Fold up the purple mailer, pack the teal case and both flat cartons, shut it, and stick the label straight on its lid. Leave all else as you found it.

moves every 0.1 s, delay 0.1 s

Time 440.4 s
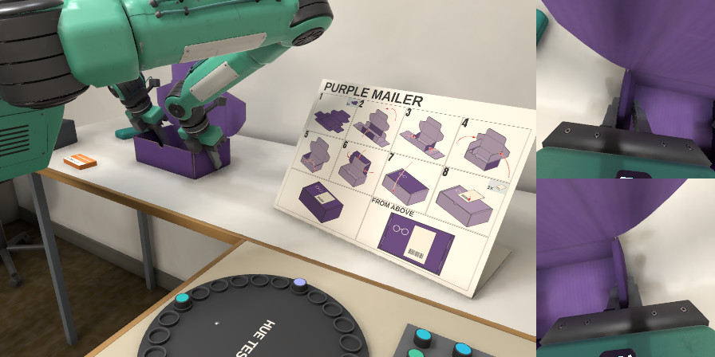C522 R466596504525589538583501444009e512497431 L423590535528588538582499443023e337494551

L496498503501500501494
hold
L497499502
L497499501501499502494
hold
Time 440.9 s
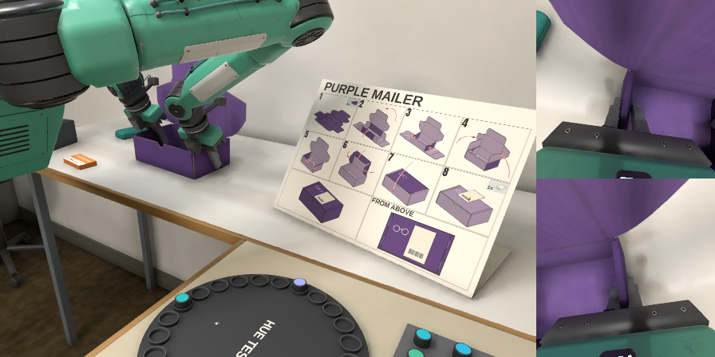C522 R465596504525589538583501444009e512497431 L423589536528588538582498443019e336494551

hold
L498499501501500501494
hold
L498498501
L498497501500499501495
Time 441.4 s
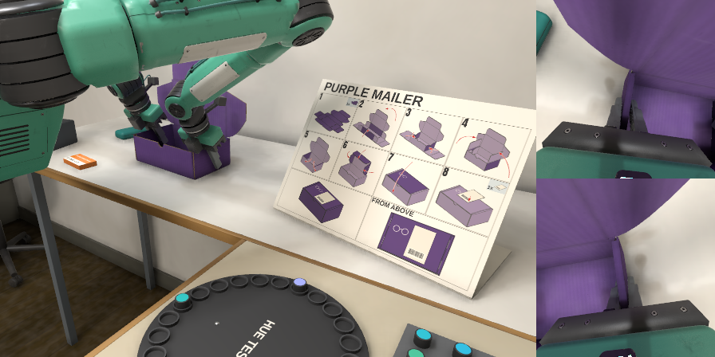C522 R466596504525589538583501444009e512497431 L423589536528588539582499443014e336493551

L498497501500499501495
L498498500501500501500
L499498500501500501496
hold
hold
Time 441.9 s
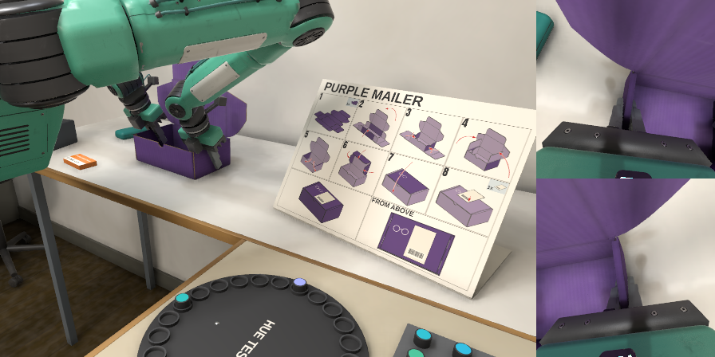C522 R466596504525589538583501444009e512497431 L423589536527588539582500443010e336493551

hold
L499511502500500500497
L500522503
L499525503e499526504
L498527503e500530503
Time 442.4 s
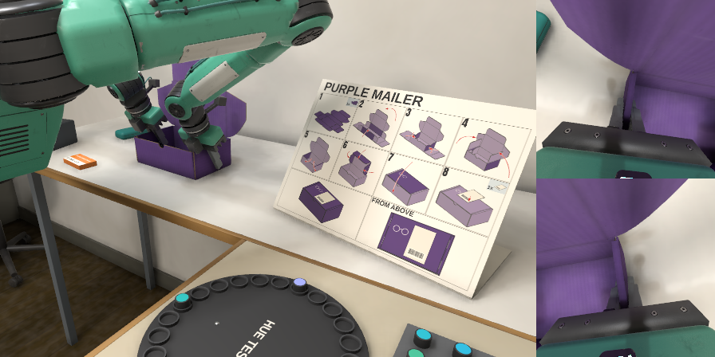C522 R466596504526589537582499443009e512497431 L423591536528588539582500442010e336495551

L498527502
L497525502
L498522503
hold
hold
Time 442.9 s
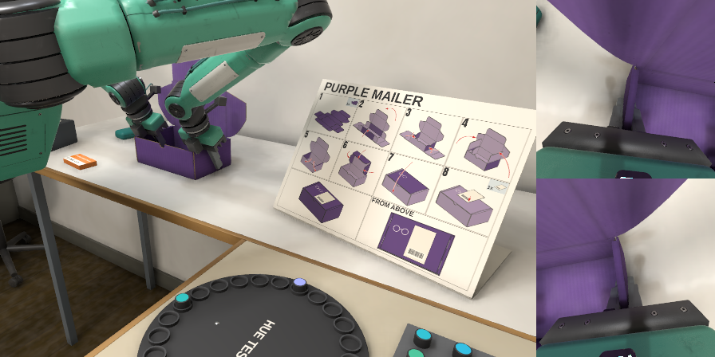C522 R466596504526589537582500443009e512497431 L423595536528588538581499442009e336501552

R500502500 L498511503
R500502500500499499523 L499502502501498500523
L500500502
L500500502
hold
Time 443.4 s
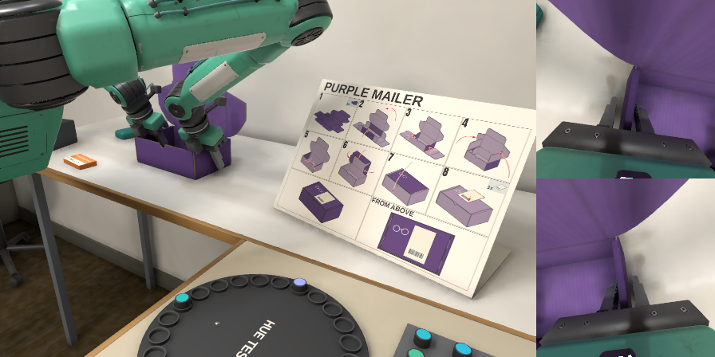C522 R466596504526589537583499444032e512497431 L423595537526589538582500443032e335501552

R500498499 L499497499
R499479498 L498480497e496487499
R498457497500499500500 L498460495e490474498
R498448496496495501500 L497451494499505502500e487468496
R499455494492491503508 L495456493496509506505e486469495
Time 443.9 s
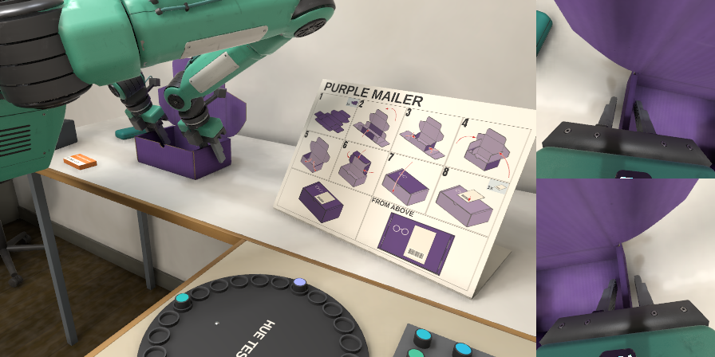C522 R466588504526589537583499444032e512491429 L423587537527588539582500443032e333496551

R505464490489488504500 L493463492493512508500e486473494
R511471484487487504507 L489470490492514509506e484478494
R518482477486486504500 L481479486493514509500e482484495
R522491473486486505507 L475487481493514509505
R525498470487486505500 L472495479492514509500
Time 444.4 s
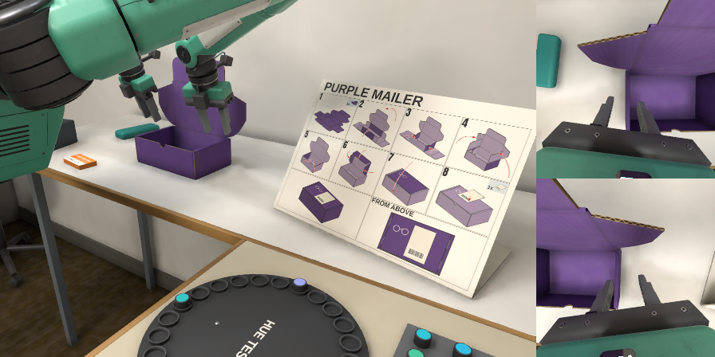C522 R470570497513596523593496463047e515478417 L417569532521595524568503427043e324482548

R525501470487486504506 L471499479492515510506
R525502470486486504500 L471501480493515510500
R523501472487487504500e507505483 L470501480493514509506
R514500482492492502500 L470501480492514509500
R505499493 L471501481493514509500e491500498
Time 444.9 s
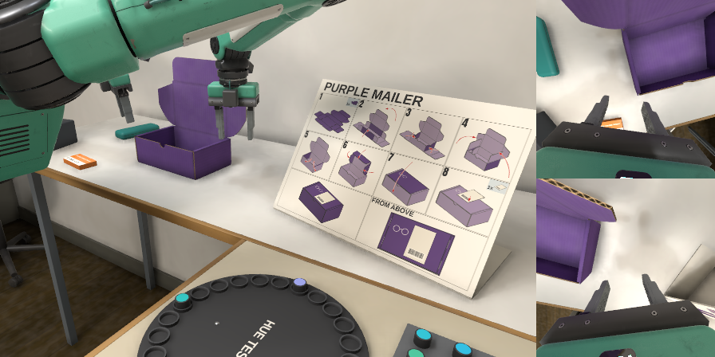C522 R484570481501600500599499490060e521481401 L401568521508600506544502410060e313482547

L481501487495509506500
R499500500500500500500
hold
R500500499
L500499499
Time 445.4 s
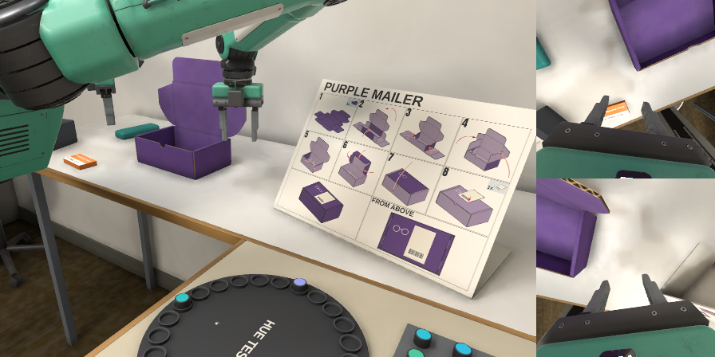C522 R484570481501600499600499491060e521482402 L394569517501600500534500406060e311482547

hold
R498498499 L499499499
L499498499
hold
L499499500
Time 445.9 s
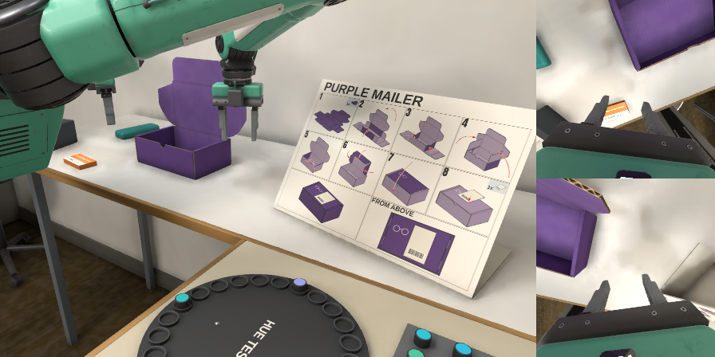C522 R484570481501600499600499491060e521481402 L394568517501600500534500406060e311482547

hold
hold
R499498499 L500498499
R499495499e499496503 L500495499e503495501
R500489499e499490503 L499490499e502490501
R500484499e500485503 L499485499e502485501
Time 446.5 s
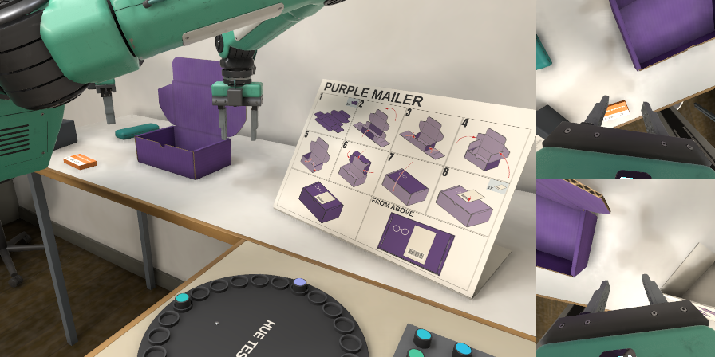C522 R484569481501600499600499491060e521481402 L394568517501600500534500406060e311481547

R499480499e500482502 L499480498e502482501
R499476499e499478502 L500475499e502477500
R500472499e499477501 L500472499e501476499
R500472499e499478501 L499473499e500477500
R499474499e500478502 L499475499e501478500
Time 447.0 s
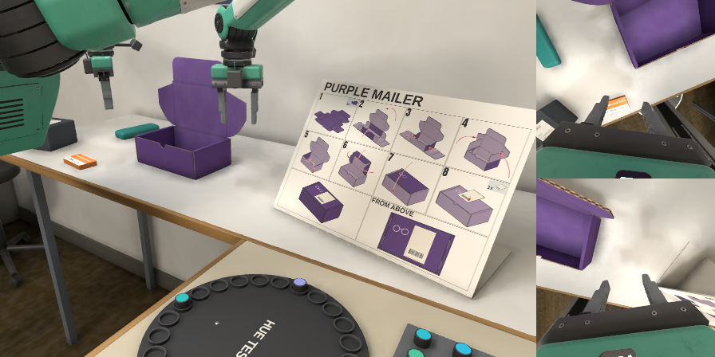C522 R484558481501600499600499491060e521470401 L394557517501600500534500406060e311471547

R499475499e500478502 L499475499e502477500
R499476499e500478503 L500476499e502477500
R500477499e500478503 L500476499e502478501
R499477499e499478503 L500476499e502478501
R499477499e499478503 L499476499e502478500
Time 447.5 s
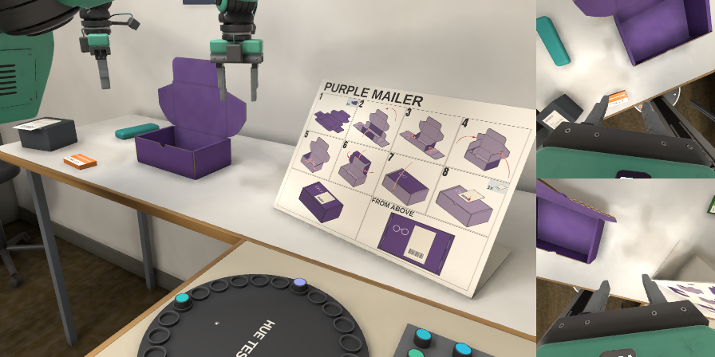C522 R484545481501600499600499491060e521458401 L394544517501600500534500406060e311458547

R499476499e500479502 L499477499e501478500
R500478499e500480502 L499478499e502479501
R500477499e500479502 L499477499e502478501
R500476499e499477503 L500476499e502477501
R499475499e499477502 L500475499e502477500
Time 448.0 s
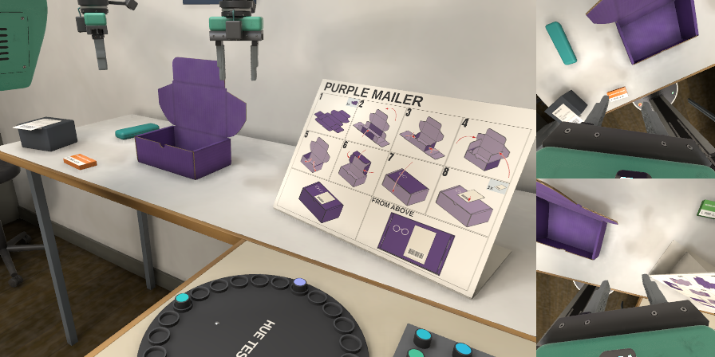C522 R484532481501600499600499491060e521443401 L394531517501600500534500406060e311444547

R499477499e499479502 L499477499e502479500
R499479499e500481503 L499479499e502480501
R500478499e500480503 L499478499e502479501
R500476499e500478502 L500476499e502478501
R499476499e500477502 L500476499e502477501
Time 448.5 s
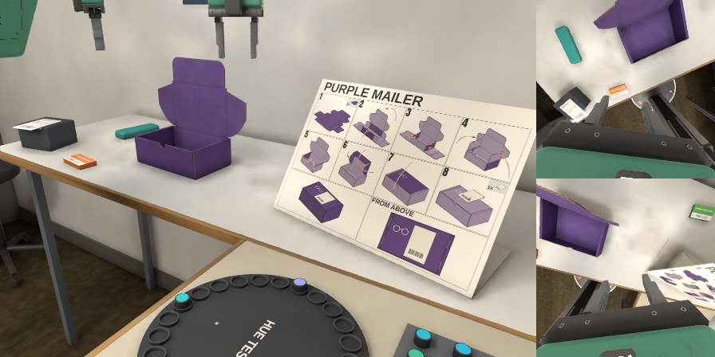C522 R484522481501600499600499491060e521434401 L394520517501600500534500406060e311435547

R499479498e500479503 L499479499e503478501
R499483498e500481504 L499483499e504481501
R499488499e500487504 L499488499e503486500
R499493499 Le501495501
R500497499
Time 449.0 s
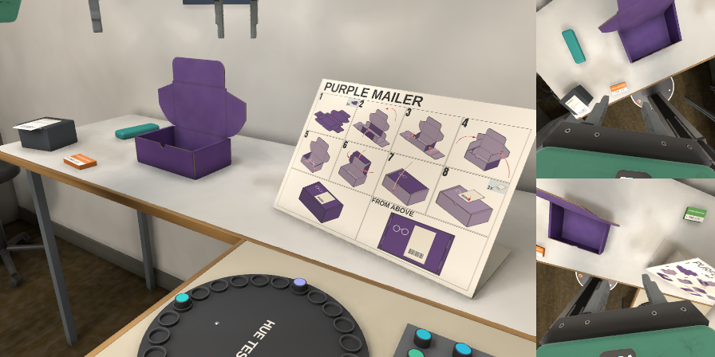C522 R484512481501600499600499491060e521423402 L394511517501600500534500406060e311424547

hold
hold
hold
B501500501
B508499505
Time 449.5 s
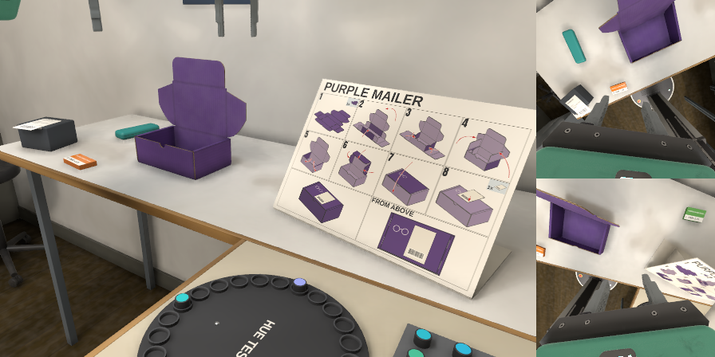C522 R484512481501600499600499491060e521423402 L394510517501600500534500406060e311424547

B519497511
B531495517
L503501503 B540495522
B544495524
B543494523
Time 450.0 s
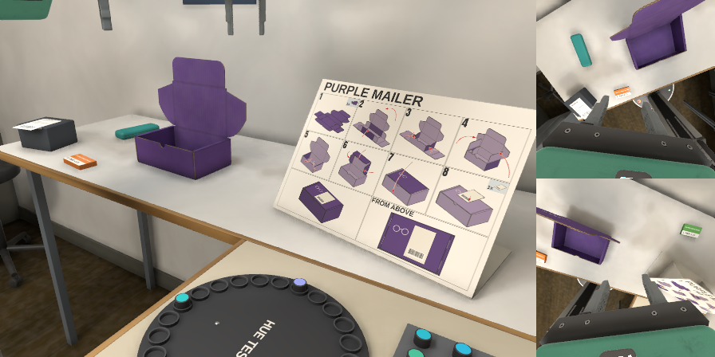C522 R489512497501600499600499496060e529423417 L398510528501600500540500408060e313424553

B537495520
B526496515
B513498508
hold
hold
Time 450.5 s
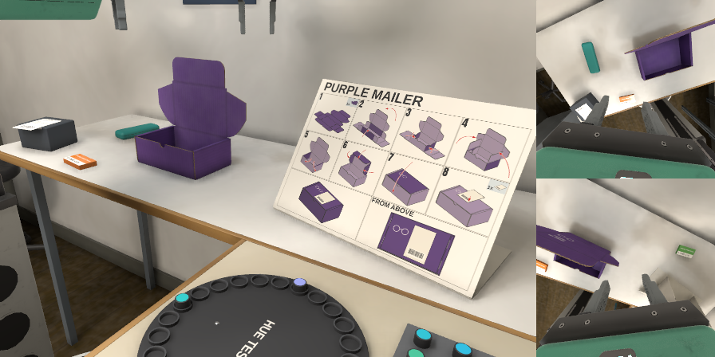C522 R494512514501600499600499501060e539423438 L401511541501600500544499410060e314424561

hold
hold
hold
hold
hold
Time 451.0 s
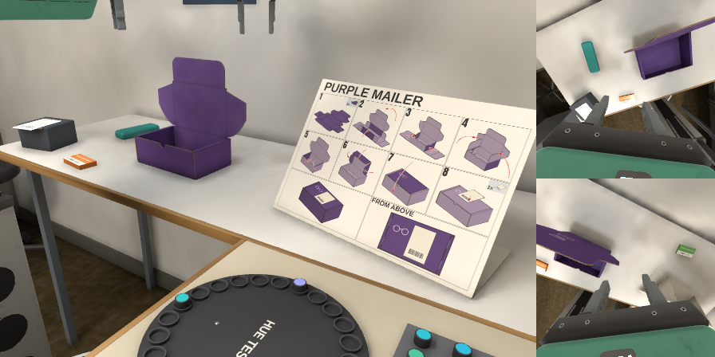C522 R494512514501600499600499501060e539423439 L400511540501600500544500410060e315424561

hold
hold
hold
R520507497500493500503 L494512495500506500503
R540514495500486500505 L489525490500513500505
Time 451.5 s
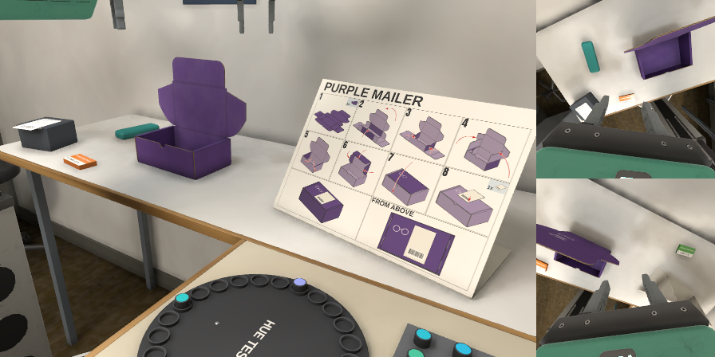C522 R494512513501600499600499502060e539423439 L400510540501600500544500410060e315424561

R550517493500482500500e513517476 L486532487500516500500
R550517492500482500503e510515480 L487530487500516500500
R549517492500482500500e509514480 L485531486500516500500
R548516493501482500500e508515482 L485531487501516500504e494528504
R548516494501482500500e506515485 L485531488501516500500e496531503
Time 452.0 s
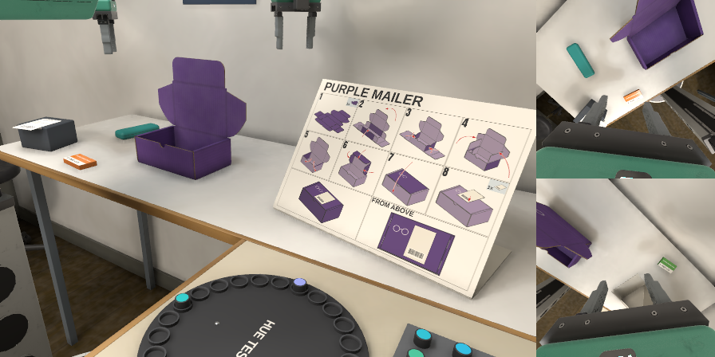C522 R520521509500600499594500533068e544431427 L393527534501600500517499401069e313432562

R548517494500483500505e505514488 L485530488500515500500e494528502
R548519493500483500500e504515492 L486530488500515500500e494528501
R547520493500482499500e503515494 L486530488500516500505e492533500
R545523493500482499500e503517496 L485531487500516500500e494530500
R543525494501482500503e502517501 L485531487500515500500e495526498
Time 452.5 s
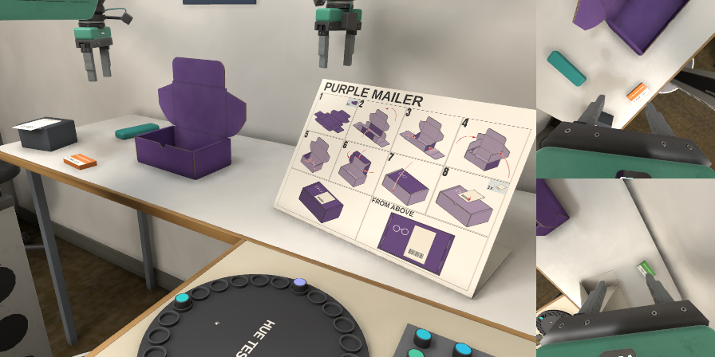C522 R545532506500600499579500561073e547438420 L386543528500600500488500401074e309448563

R542530493501482500500e501518504 L486531487500516500500e495527497
R540533493500482499500 L486531488500516500500e492530495
R534536493500483499500 L486530488501515500500e495525496
R529540494501483500500 L486531488501515500500e496526495
R523544494501484500500 L487531488500516500500e495526494
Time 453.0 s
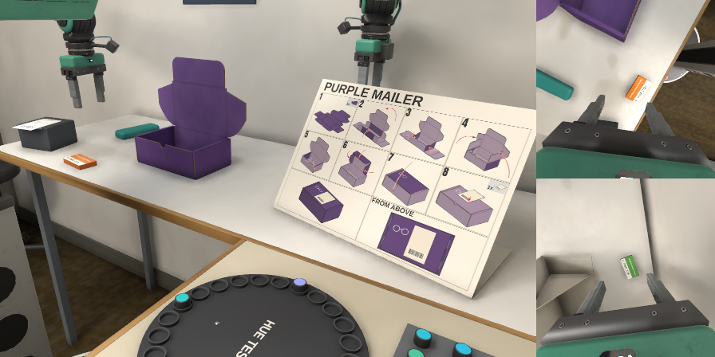C522 R566549502500600500556501583076e548448421 L379560522500600500461500408074e305462561

R518547494500486499500 L487532487500516500500e497525494
R513549495500491499500 L488531487500516500500e497525493
R511550495 L488532487500515500500e498524493
R510550495 L487535487500510500500
R510546495 L487535486e500525492
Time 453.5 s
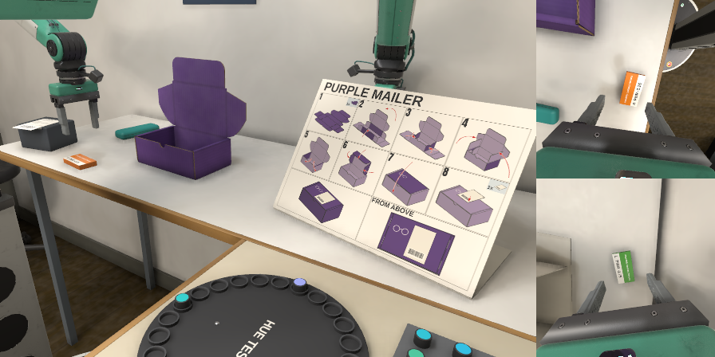C522 R574575499499600500541501591076e546463428 L373577516500600500437500422074e303476558

R506529496 L491522490500501500500e497518493
hold
L499499499
hold
hold
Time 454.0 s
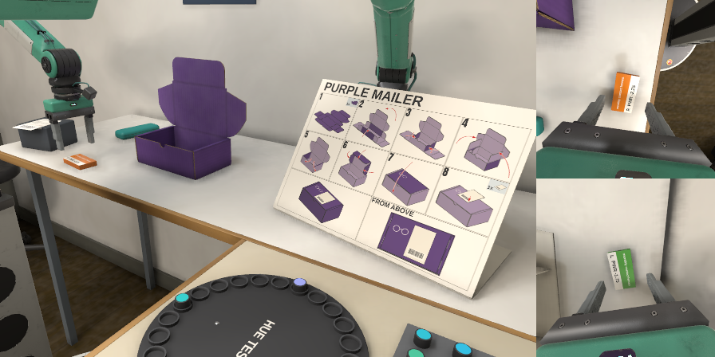C522 R576586498500600500542500591076e544472432 L370584513500600500436500424074e302483555

hold
R499499500 L499500501
R499498500 L499500501
hold
hold
hold
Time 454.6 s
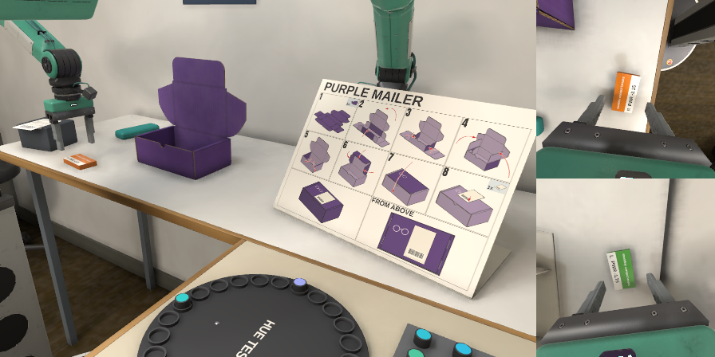C522 R576585498500600500542500591076e544472432 L370585513500600500436500423074e302482555

R495512498500502500500 L501513499
R491526497500503500497 L503527498500501500497
R492532497500503500500 L502532498
R497527498500501500497 L501527499
R498516499 L499516499500500499497
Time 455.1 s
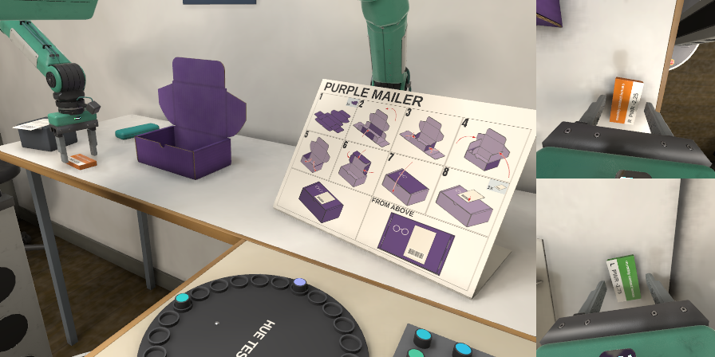C522 R574596498499600500545501589070e541478434 L371595513500600500435499424071e306488555

R499505499501500499497
hold
R499498498500500500497 L499499499501500500497
Re498500506
R499499500500500500497 L500500500500500500497
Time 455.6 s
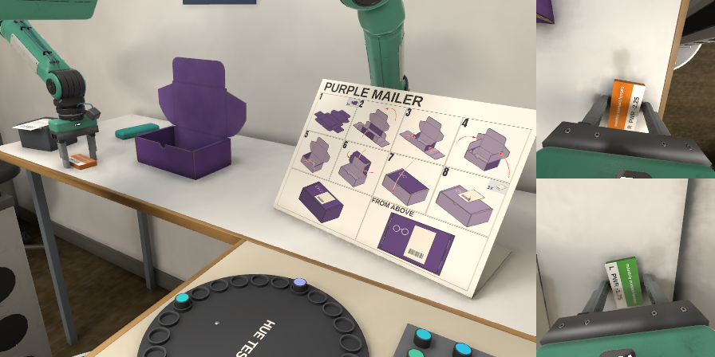C522 R574599497500600500545500590064e540482435 L371598512500600500435500424065e306490554

hold
R499499499500500500497 L499499500500500500497
hold
R499498499500500500497 L499499499500500500497
hold
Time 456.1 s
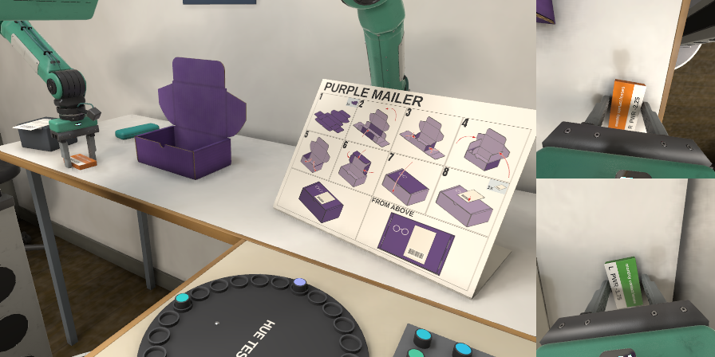C522 R574599498500600500545500589055e540481436 L371598513500600500435500424056e307490554

R499499499500500500497 L499500499500500500497
R499499499
R498499499500500500497 L499500499500500500497
hold
R499498499500500499497 L499499499500500500497
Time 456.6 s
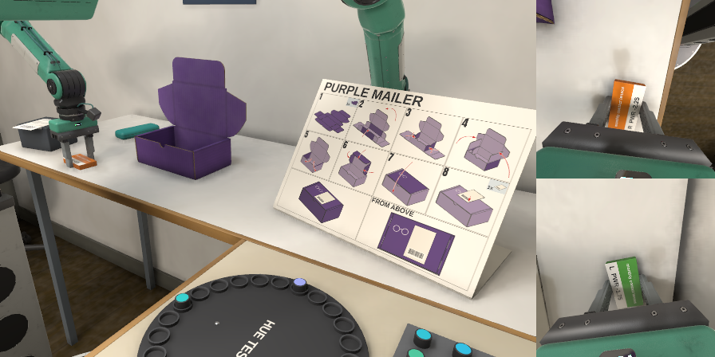C522 R574599498499600500545500590050e540481436 L371598513500600500435500424050e307490554

hold
R499497499 L500498500
R499489499 L500490500
R499479499 L499480499e497487504
R499473499 L499474499
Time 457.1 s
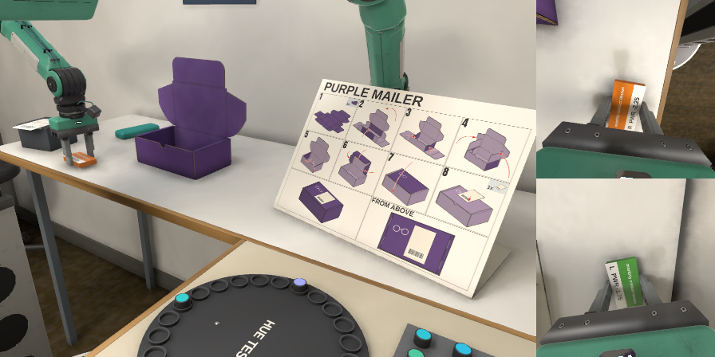C522 R574596498500600500545500590049e541480435 L371595513500600500435500424049e306489554

R499475499 L499476499
R499484499 L500484500
R499493499
hold
hold
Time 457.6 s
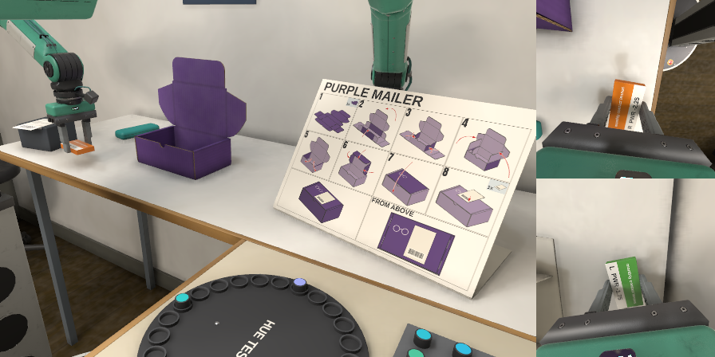C522 R574588498500600500545500589049e544473431 L371587513500600500435500424049e304484555

R494478502 L502490499500493500500
R489458505500502500500e507471493 L505480499500486500500
R487456506500508500500e506470494 L506474500501483500500
R485471505500515501500e503483500 L506475500500483500500
R484482506500519501500e501492500 L508476501500483500500
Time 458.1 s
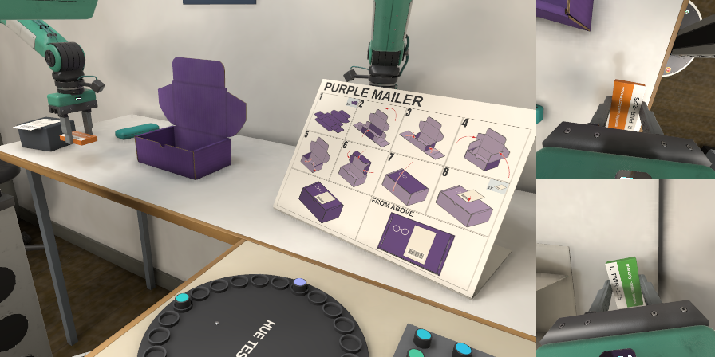C522 R570575500500600500551500586049e546464428 L373579513500600500450500413049e303483555

R483486508500520500500e500497498 L511477501500483500500
R481488509500520500500 L514479501500484500500
R479490508500520500500 L517482501500484499500
R478492508500519500500 L519486501500483500500
R478493508500519500500 L521489502500483500500
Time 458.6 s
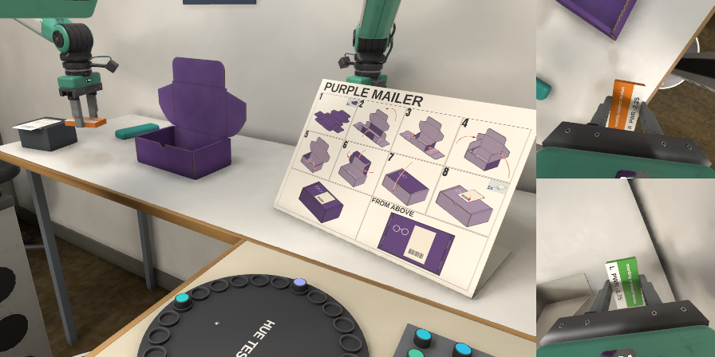C522 R561568505500600500578500562049e546460428 L381569514500600500478500402049e304481556

R478495509500520501500 L524492502500484500500
R479495509500520501500 L525495503500484500500
R478496508500519500500e497496512 L524497502500483500500e524508506
R478496508500519500500e497496512 L524498502501483499500
R476497508500520500500e496496514 L524498502501484499500
